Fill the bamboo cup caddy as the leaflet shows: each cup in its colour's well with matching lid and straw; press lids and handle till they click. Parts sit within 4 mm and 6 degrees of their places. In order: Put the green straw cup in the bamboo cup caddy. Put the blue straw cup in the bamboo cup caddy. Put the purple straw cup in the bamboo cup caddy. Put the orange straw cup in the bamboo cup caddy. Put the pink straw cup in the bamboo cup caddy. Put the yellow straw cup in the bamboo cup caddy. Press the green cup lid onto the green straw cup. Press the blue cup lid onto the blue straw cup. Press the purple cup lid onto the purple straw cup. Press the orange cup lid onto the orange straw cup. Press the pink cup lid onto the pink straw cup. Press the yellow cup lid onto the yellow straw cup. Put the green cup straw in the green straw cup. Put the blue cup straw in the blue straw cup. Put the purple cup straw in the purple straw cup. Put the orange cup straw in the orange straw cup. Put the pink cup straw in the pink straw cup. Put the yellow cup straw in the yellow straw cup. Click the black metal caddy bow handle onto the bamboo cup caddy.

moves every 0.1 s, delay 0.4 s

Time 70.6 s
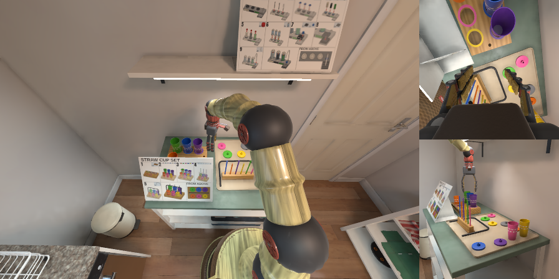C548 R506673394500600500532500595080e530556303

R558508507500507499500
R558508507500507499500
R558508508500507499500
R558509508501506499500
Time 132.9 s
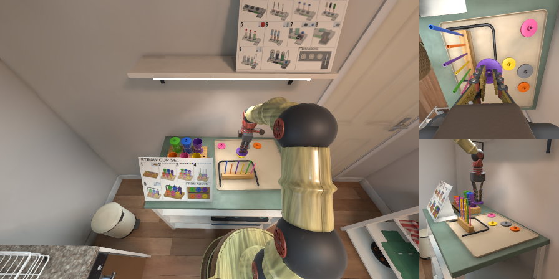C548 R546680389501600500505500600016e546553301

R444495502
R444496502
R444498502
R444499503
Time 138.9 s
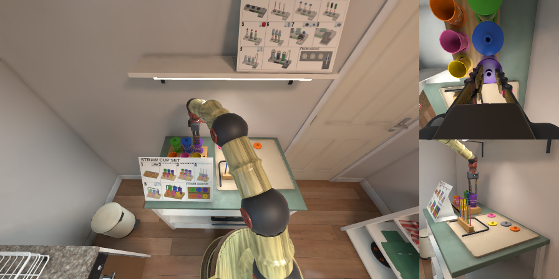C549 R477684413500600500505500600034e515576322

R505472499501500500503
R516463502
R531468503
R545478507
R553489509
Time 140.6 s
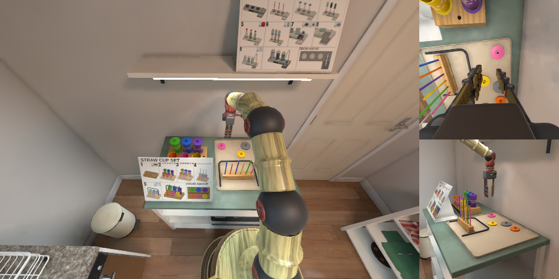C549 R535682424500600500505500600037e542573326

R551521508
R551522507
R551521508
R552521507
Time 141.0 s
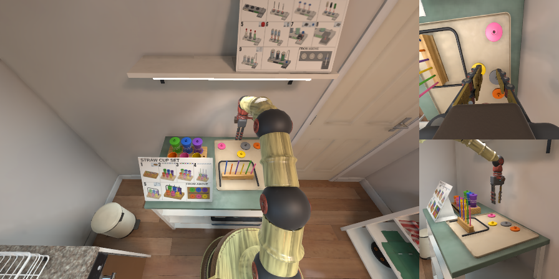C549 R553690427500600500505500600037e549577329

R551520507
R548520507
R542517506
R535513505
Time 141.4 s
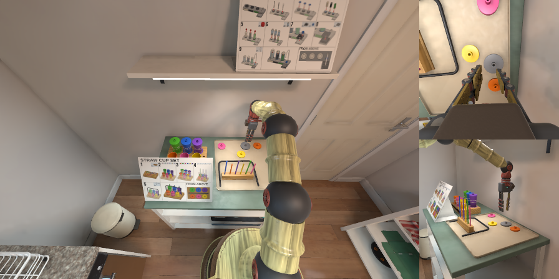C549 R573699431500600500505500600037e559586334

R526508504
R519505502
R509502501
hold
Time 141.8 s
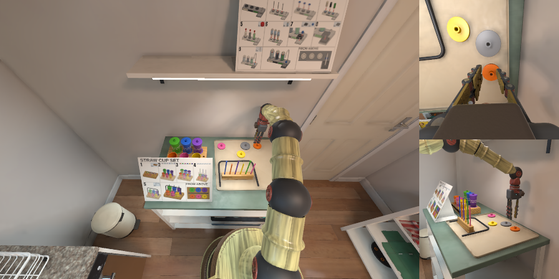C549 R592707434500600499505501600037e568596338

hold
R499497498
hold
R499503498
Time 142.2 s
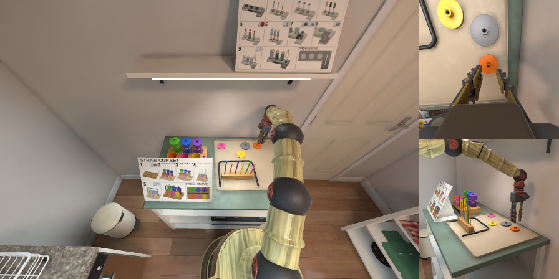C549 R598710435500600500505500600037e573601340

R496513497
R495521497
R496522498
R498519498
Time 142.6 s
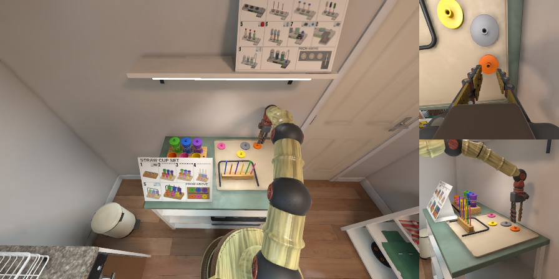C549 R598710435500600500505500600037e573601340

R498516498
R499510498
hold
hold
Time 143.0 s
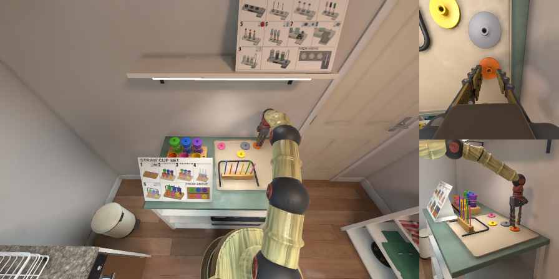C549 R597719435500600500505500600037e573606341

R499498498500500500463
hold
hold
hold
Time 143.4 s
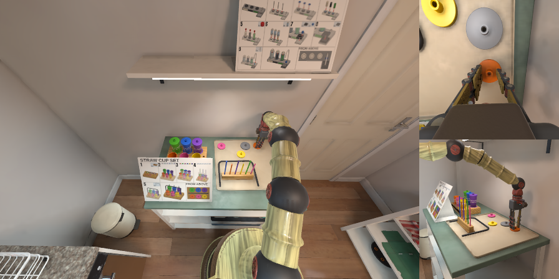C549 R597722434500600500505500600037e573607342

hold
hold
hold
hold
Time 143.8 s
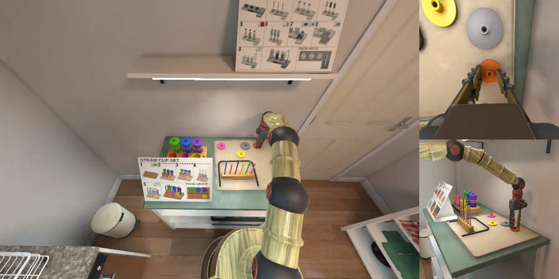C549 R597722434500600500505500600035e573607342

hold
hold
hold
hold
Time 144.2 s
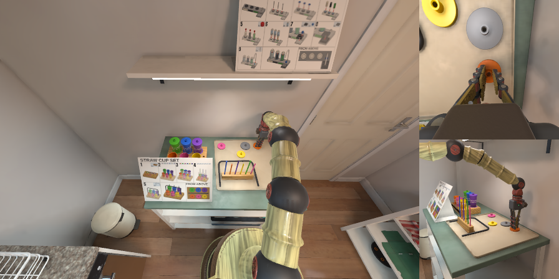C549 R597722434500600500505500600016e573607342

hold
hold
R498497499
R497497499
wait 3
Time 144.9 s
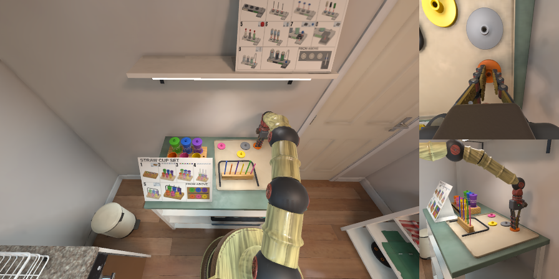C549 R597722434500600500505500600016e573607342

R499484498
R498468498
R492452496
R482449491
R471452487
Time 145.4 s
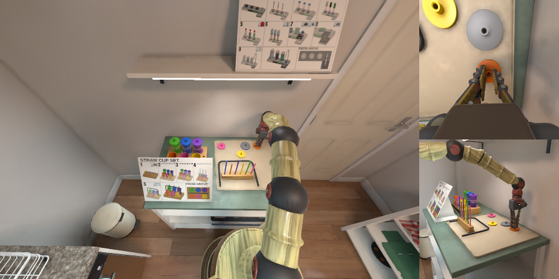C549 R597722434500600500505500600016e573607342

R462458484
R456465481
R452469481
R450474479
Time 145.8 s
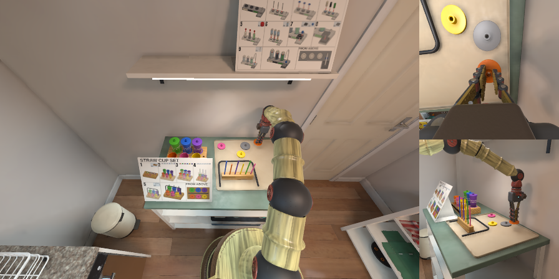C549 R593707433500600501505499600016e570596338

R449477479
R449480479
R448481479
R447483479
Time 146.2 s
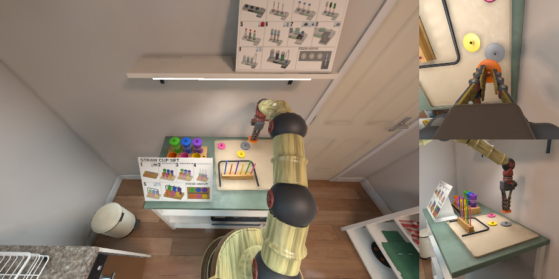C549 R578692427501600501505499600016e561581330

R447484479
R447486479
R447487480
R447488480
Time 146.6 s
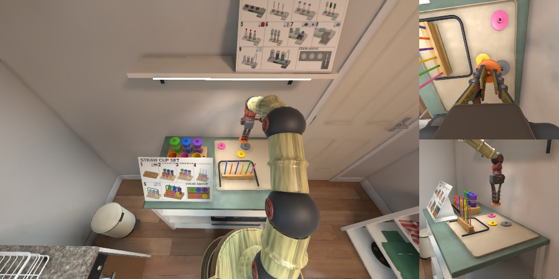C549 R555683418501600500505499600016e549568321

R447489480
R447490480
R447491480
R447492480
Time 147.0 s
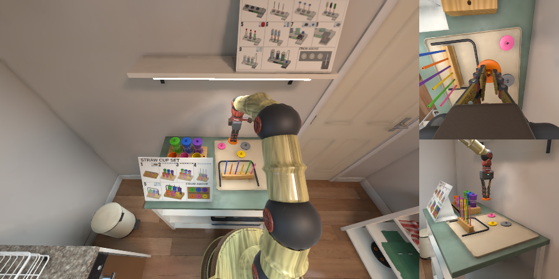C549 R536679411501600500505500600016e542563316

R446493481
R446495481
R446496481
R446497481
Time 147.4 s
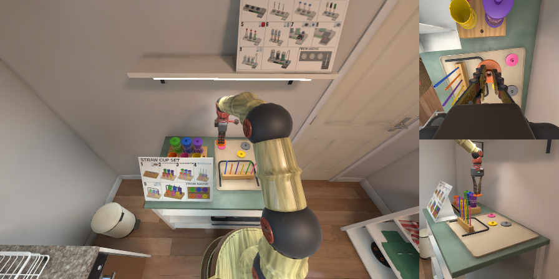C549 R515675404501600500505500600016e533560310

R446498482
R446501483
R446503483
R446504484
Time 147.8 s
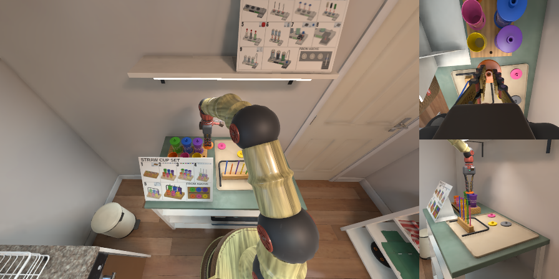C549 R490674395501600500505500600016e522558306

R446505484
R446508485
R446511486
R448514488
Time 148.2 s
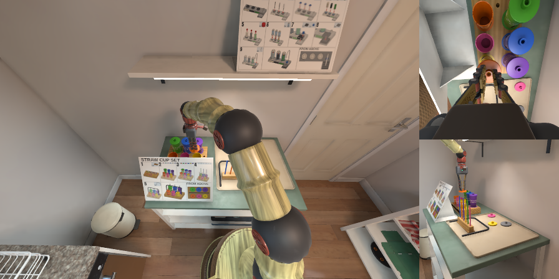C548 R471675390501600500505500600016e515560305

R451517490
R458517492501500501500
R465516493
R475512495
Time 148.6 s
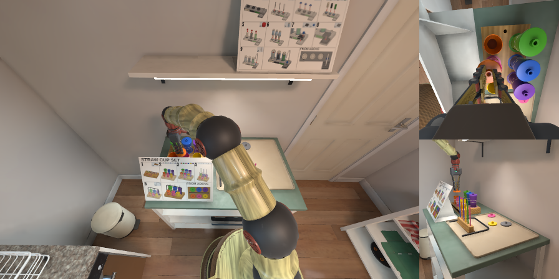C548 R449678384501600499505501600016e504565305

R483509497
R492504498
hold
hold
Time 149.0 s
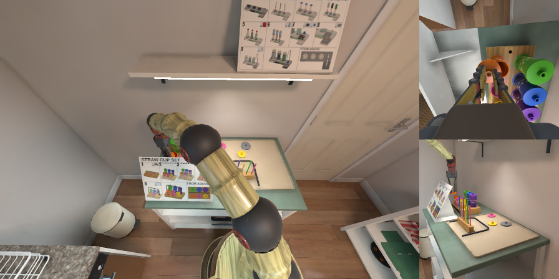C549 R431686381501600500505500600016e494573307

hold
R501498499
hold
hold
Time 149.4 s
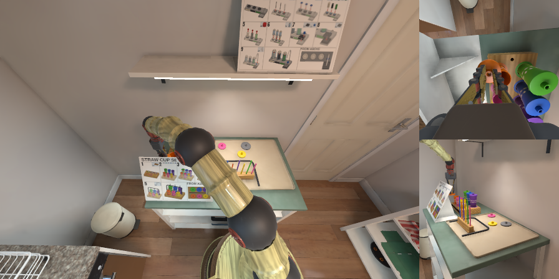C548 R426689380500600500505500600016e491576307

R502498499
R503498499
hold
hold
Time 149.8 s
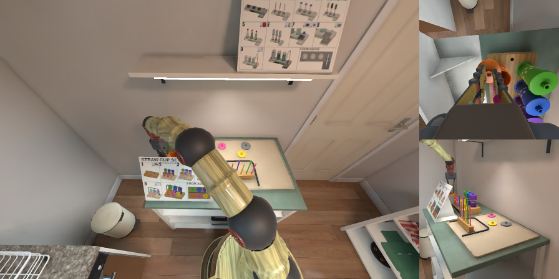C548 R426689380500600500505500600016e491576307

hold
hold
hold
hold
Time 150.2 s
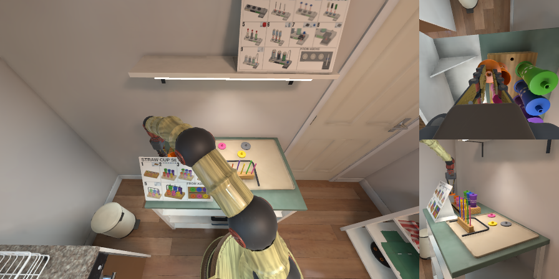C548 R427689380500600500505500600016e491576307

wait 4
R509500502505500500500
R516502505509499500500
R521503507512499500500
R520502509513500499500
R515503510510500499500
R509502510506500499500
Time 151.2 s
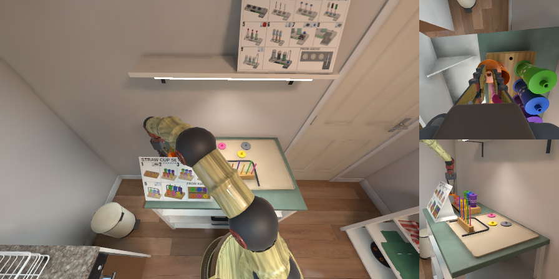C549 R429689381500600504505496600016e492575307

R505501510
R503500509
R502500505497500501500
R502500502492500501500
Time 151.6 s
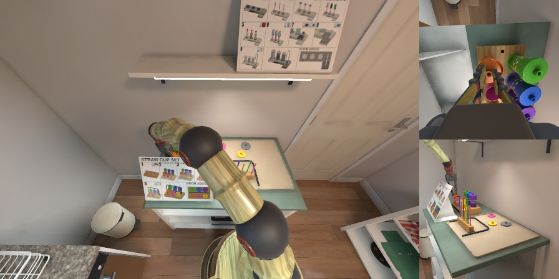C548 R435691386501598519504481598016e495571304

R502500502489500501500
R501501503489500501500
R501501501491500501500
R501501500493500500500
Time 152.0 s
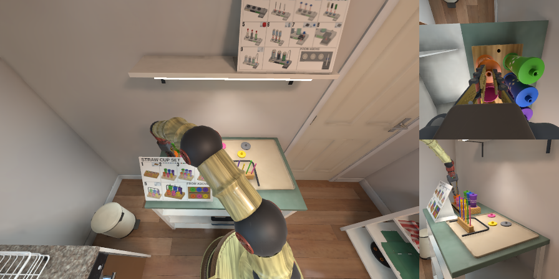C548 R436692388501599517505483599016e495572305

R501504498
R501508498
R502512497500500500500
R502516496
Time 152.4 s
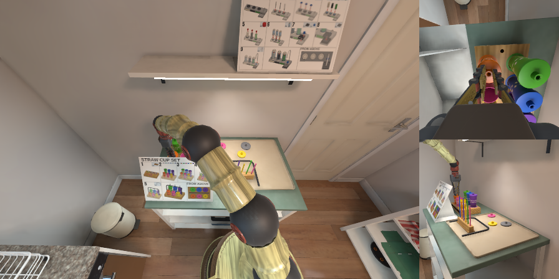C549 R436693389500600502505498600016e495578311

hold
hold
R502515496
R502515496
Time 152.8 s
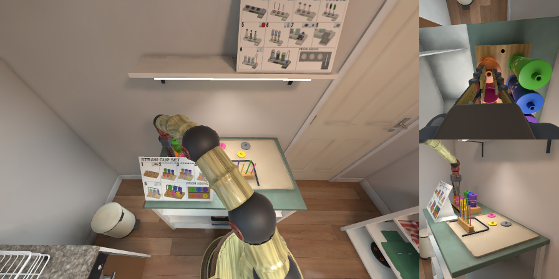C548 R435693391500600501505499600016e493580314

hold
R502512496
R503507496
R503502496
